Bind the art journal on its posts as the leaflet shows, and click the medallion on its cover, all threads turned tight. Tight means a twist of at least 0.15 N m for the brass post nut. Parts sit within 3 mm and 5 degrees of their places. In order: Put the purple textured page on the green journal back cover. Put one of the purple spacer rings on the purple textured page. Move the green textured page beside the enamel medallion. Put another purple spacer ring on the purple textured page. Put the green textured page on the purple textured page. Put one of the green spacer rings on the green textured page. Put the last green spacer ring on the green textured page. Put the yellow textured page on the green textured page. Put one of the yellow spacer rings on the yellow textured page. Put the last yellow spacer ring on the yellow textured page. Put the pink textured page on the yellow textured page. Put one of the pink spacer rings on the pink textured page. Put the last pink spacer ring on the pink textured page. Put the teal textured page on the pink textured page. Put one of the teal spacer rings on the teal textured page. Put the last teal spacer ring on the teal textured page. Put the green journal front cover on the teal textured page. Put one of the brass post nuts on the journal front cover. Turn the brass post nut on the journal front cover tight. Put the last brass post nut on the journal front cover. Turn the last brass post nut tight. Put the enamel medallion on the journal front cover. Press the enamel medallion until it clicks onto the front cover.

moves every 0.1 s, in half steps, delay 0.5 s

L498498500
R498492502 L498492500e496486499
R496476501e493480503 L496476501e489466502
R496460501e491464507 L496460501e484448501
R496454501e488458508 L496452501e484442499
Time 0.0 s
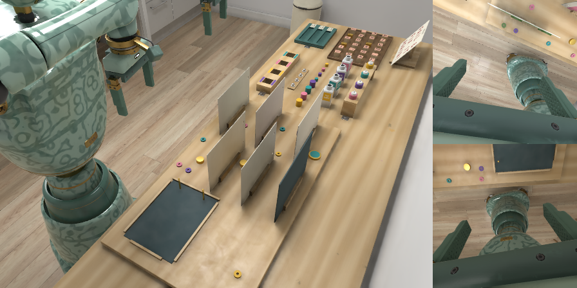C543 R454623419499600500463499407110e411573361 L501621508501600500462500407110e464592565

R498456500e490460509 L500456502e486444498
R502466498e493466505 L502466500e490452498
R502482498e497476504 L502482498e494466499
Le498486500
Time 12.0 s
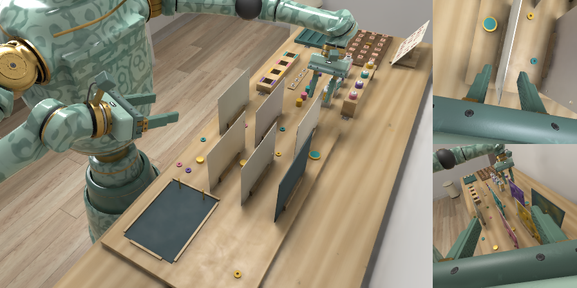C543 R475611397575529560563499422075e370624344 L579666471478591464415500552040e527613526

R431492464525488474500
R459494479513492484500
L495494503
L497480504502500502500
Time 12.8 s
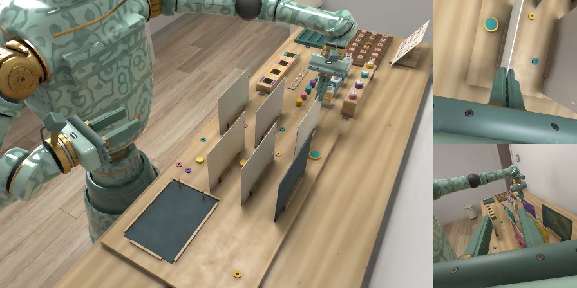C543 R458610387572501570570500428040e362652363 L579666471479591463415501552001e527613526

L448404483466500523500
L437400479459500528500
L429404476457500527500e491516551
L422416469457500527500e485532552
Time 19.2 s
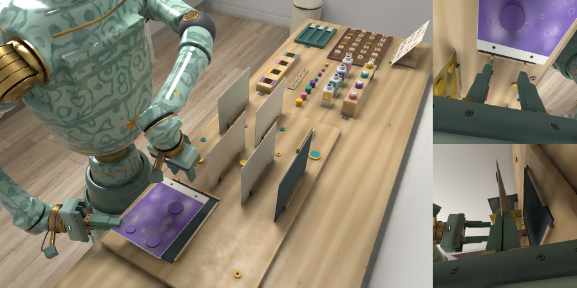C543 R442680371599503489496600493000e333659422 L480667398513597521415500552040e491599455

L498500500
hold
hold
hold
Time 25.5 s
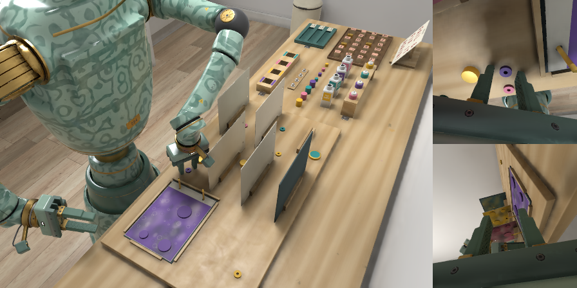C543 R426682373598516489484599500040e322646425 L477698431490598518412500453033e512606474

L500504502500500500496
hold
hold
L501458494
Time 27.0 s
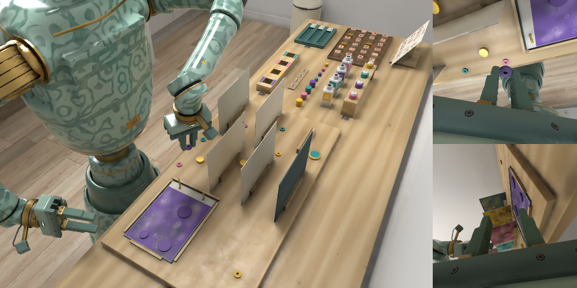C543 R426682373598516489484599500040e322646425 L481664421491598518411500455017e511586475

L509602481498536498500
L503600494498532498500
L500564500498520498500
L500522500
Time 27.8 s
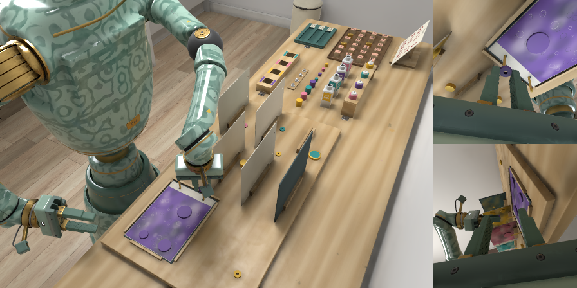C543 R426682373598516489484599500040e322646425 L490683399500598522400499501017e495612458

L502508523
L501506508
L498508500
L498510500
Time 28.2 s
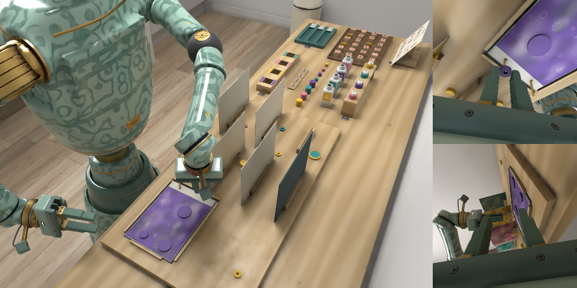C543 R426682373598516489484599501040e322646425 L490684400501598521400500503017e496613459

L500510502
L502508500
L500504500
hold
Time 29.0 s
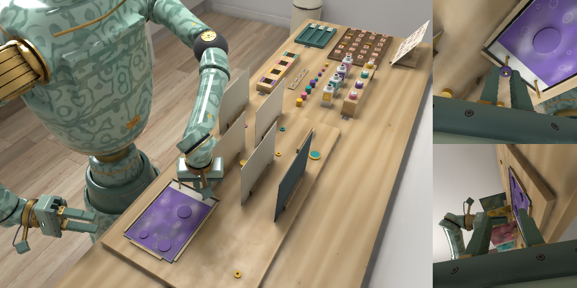C543 R426682373598516489484599500040e322646425 L490688403501598521400500502017e498615461

L500536502
L500534500
L498524500
L500510500
hold
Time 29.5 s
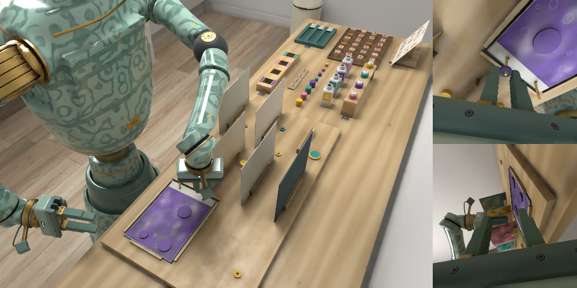C543 R426682373598516489484599500040e322646425 L490689403501598521400500503017e497616461

L500502502500500502511
hold
hold
hold
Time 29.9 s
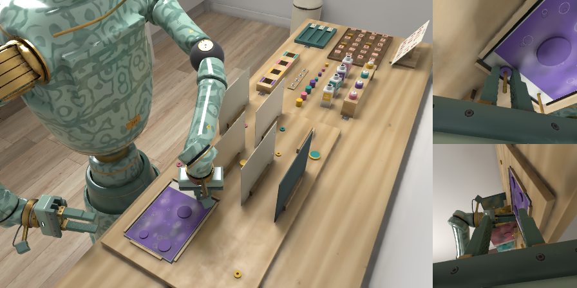C543 R426682373598516489484599500040e322646425 L490697403501598521400500502017e495621460

hold
hold
L504460501494504499503
L504414499490508500500
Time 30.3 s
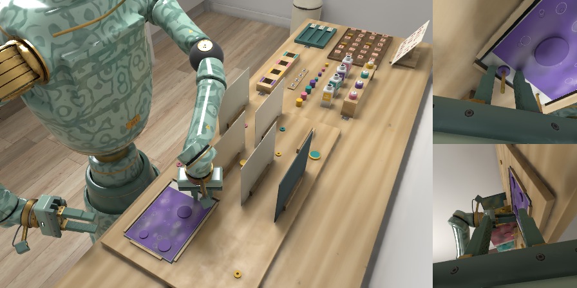C543 R426682373598516489484599500040e322646425 L490696403500598521400500503028e495621460

L502394498489508502500e541426521
L500394498489508502500
L502394500489510502500
L505396507488510502504
L510408528488510502500
L517424554485512504500
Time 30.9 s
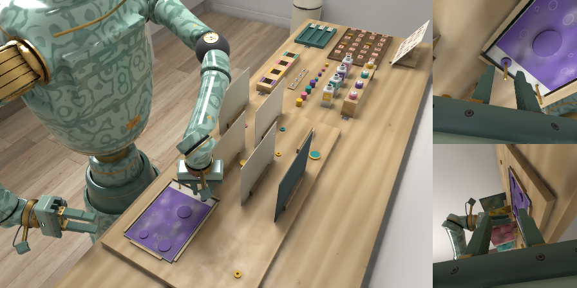C543 R426682373598516489484599500040e322646425 L490685403501599516400500506031e502611464

L526454575485512504500
L532480590487512504503
L533494597489510504500
L532500599489510504500
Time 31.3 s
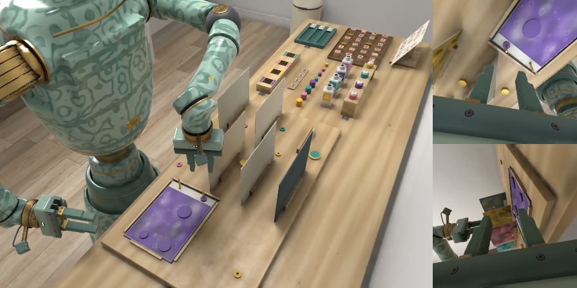C543 R426682373598516489484599500040e322646425 L491665403501600507401500513035e507600468

L530500598489510504500
L530500598489510504500
L530504598491510505500
L532504599491510505503
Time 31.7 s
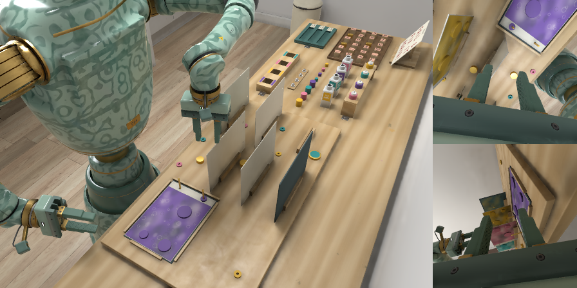C543 R426682373598516489484599500040e322646425 L496653418499600496402500522038e520594488

L532506599489510506500
L530508598489512506500
L530508598491512507500
L530508598491510507500
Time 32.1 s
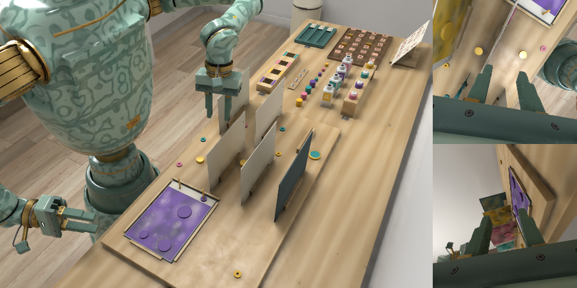C543 R426682373598516489484599500040e322646425 L502653440496599486404500529038e528598515

L530508598489510504500
L529508596489510506500
L529508596491510507500
L531508596491510505500
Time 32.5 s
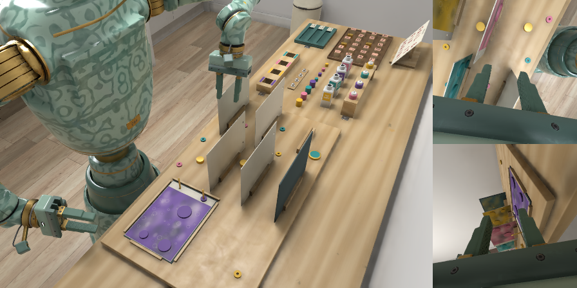C543 R426682373598516489484599500040e322646425 L509654461491597478407500537041e524603545

L531508596489510506500
L528506590489510506500
L517502556
L505500517
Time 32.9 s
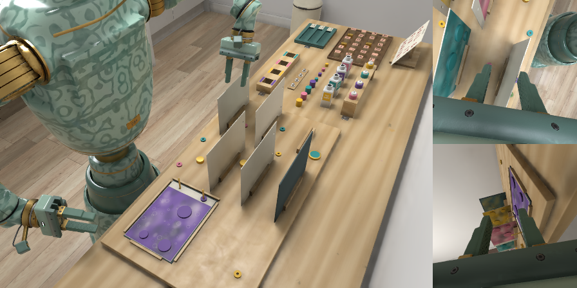C543 R426682373598516489484599500040e322646425 L516656483485594471410499545041e511605570

hold
hold
L500500500
hold
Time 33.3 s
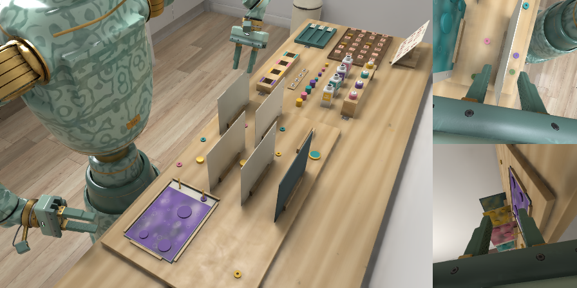C543 R426682373598516489484599500040e322646425 L523658505478590463414500551041e494603586

L500516498
L500542498500502500500
L500548500
L500530500
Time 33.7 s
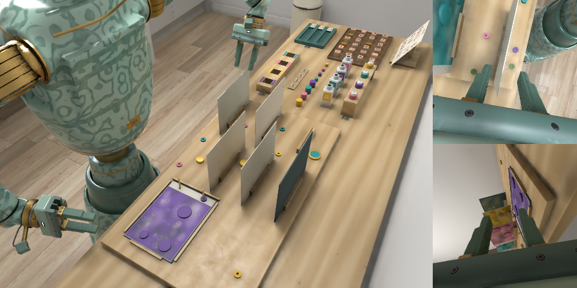C543 R426682373598516489484599500040e322646425 L523658506478591464414500552041e494603585

L500510500
hold
hold
L500500500500500500460
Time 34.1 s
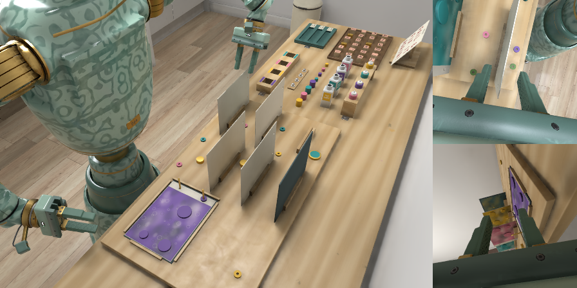C543 R426682373598516489484599500040e322646425 L523662506478591464415500552041e495603585

hold
hold
hold
L495496503500500500500
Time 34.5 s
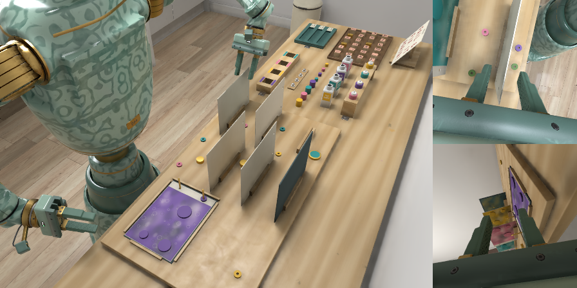C543 R426682373598516489484599500040e322646425 L523666506477591464415500552041e496604584

L495482503
L498464502
L498446502
L498430500
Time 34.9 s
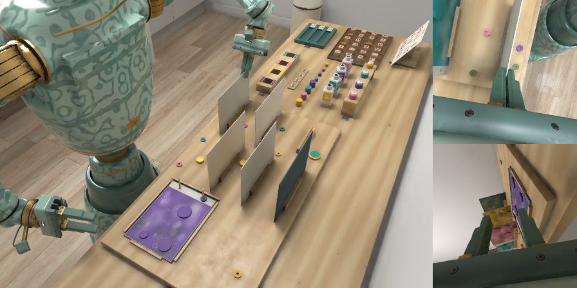C543 R426682373598516489484599500040e322646425 L524666505478591464415500552001e496604584

L500412500
L500400500
L500396498
L503396496
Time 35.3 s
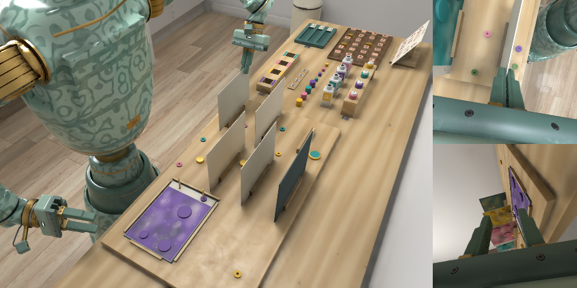C543 R426682373598516489484599500040e322646425 L523661506479591463415501552001e495603585

L514402490
L530416481
L557448465e558490447
L579478450e563488436
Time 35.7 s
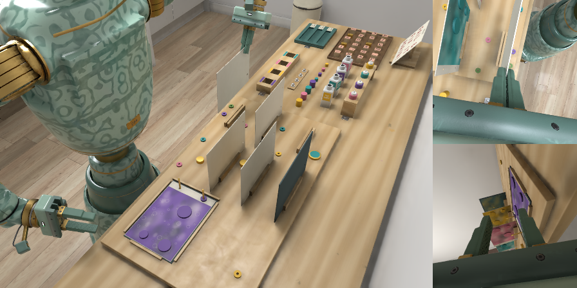C543 R426682373598516489484599500040e322646425 L523641506478591464415500552001e494601585

L588492444
L590498444
L590500444
L590504446
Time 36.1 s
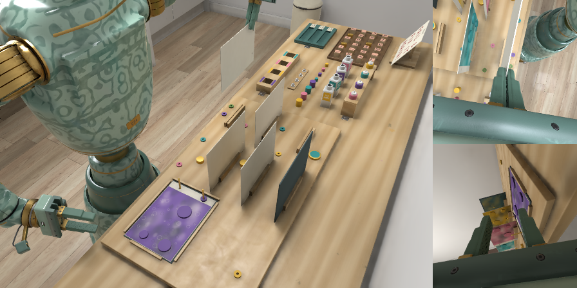C543 R426682373598516489484599500040e322646425 L528621503478591464415500552001e501600580

L590510446
L588522448498498500500
L575546452496498501500
L566568458496500501500
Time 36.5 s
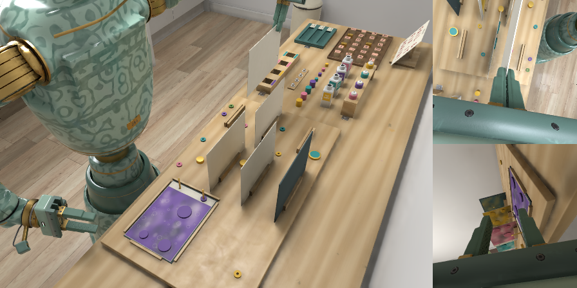C543 R426682373598516489484599500040e322646425 L550619490477590464415499553001e518598560

L559580465494500501500
L550586468494498501500
L538592476496498499500
L527592484498500500500
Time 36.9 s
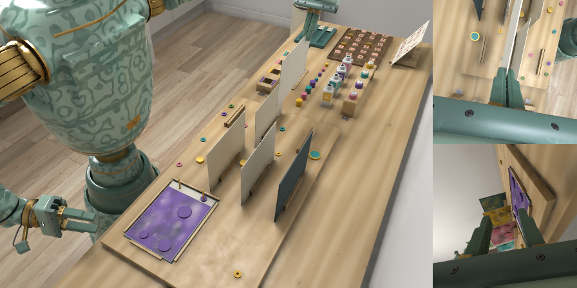C543 R426682373598516489484599500040e322646425 L567623480476590463415499552001e524597544

L513590492
L505582497
L502552502
hold
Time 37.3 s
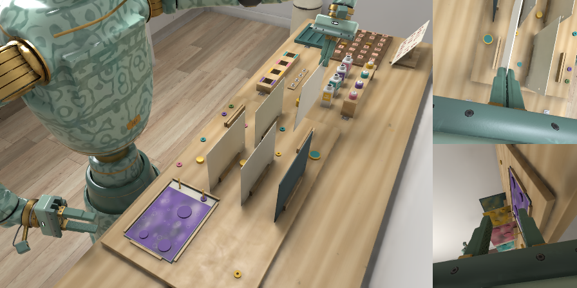C543 R426682373598516489484599500040e322646425 L579640473474588459415499553001e528603527

L500500500
hold
L500500500
L495506503
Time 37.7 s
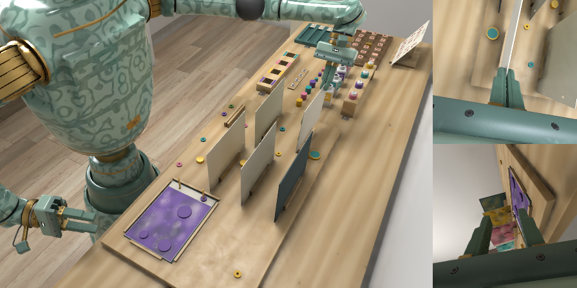C543 R426682373598516489484599500040e322646425 L581658471474587459415499553001e528611519

L489510506498498500500
L491510505
L497508504
L502504500
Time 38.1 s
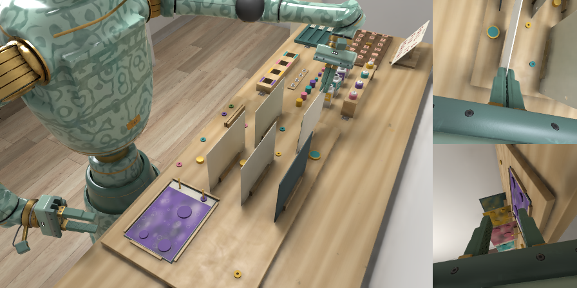C543 R426682373598516489484599500040e322646425 L581659471474588459415500553001e527612519

L502504498
L502504498
L502504498
L505504497
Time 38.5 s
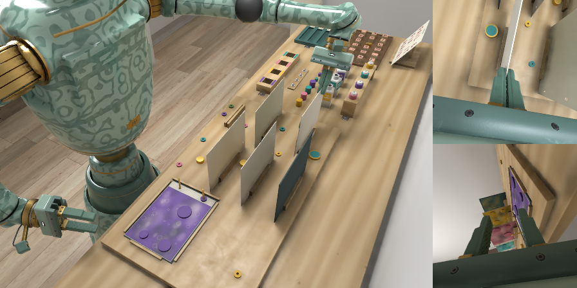C543 R426682373598516489484599500040e322646425 L580661472475587458415501552001e527615523

hold
L505504497
L504502499
hold
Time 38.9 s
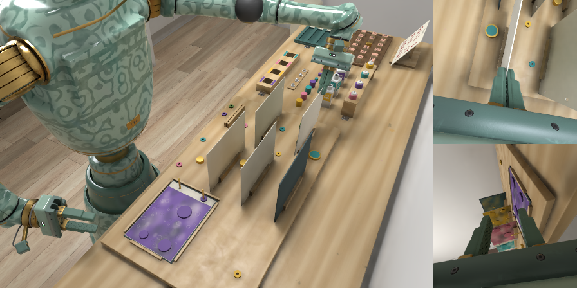C543 R426682373598516489484599500040e322646425 L580661472475587458414500552001e527614522

L500500500
hold
L500502502
L498504502
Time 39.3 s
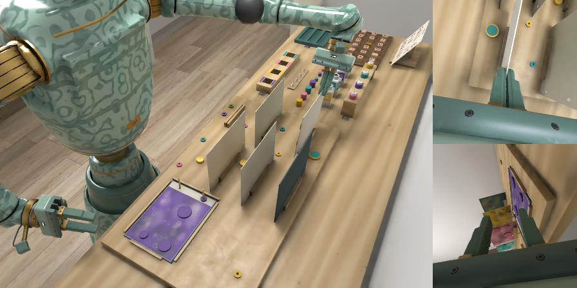C543 R426682373598516489484599500040e322646425 L581662471474587459415499552001e527614520

L498506502
hold
hold
L500500500
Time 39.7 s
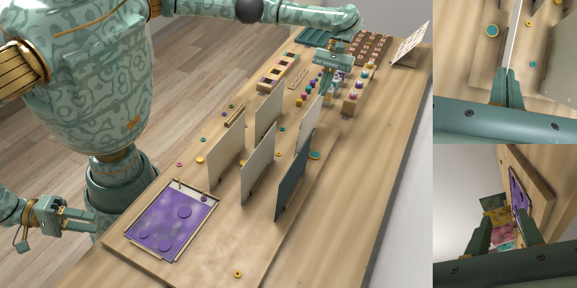C543 R426682373598516489484599500040e322646425 L581662471474587458415500552001e527614520

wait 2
L500502500
L500508500502500498500
L498510498507500495500
L495510495511500494500
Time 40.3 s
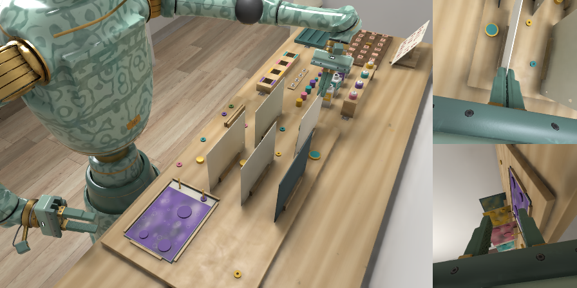C543 R426682373598516489484599500040e322646425 L580663472475587458415500552001e527615522

L496508497507500495500
L498508500
hold
L500502500
hold
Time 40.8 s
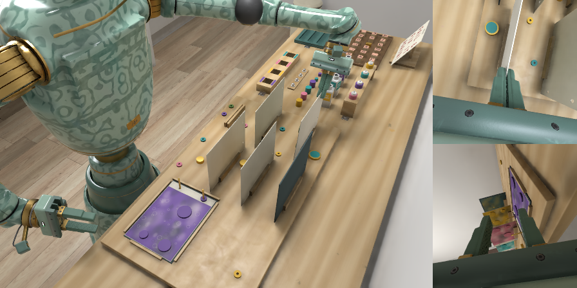C543 R426682373598516489484599500040e322646425 L580665471476589461415500552001e527616522

hold
L500502500500500500539
hold
hold
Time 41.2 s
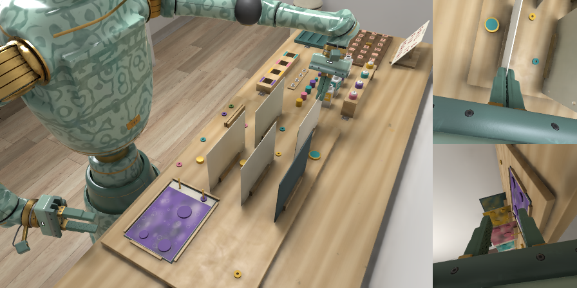C543 R426682373598516489484599500040e322646425 L580666471478591464415501552001e527617523

hold
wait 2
L498492502500498500500
L487456506507488497500e500478547
L470422511511476494500e499462581
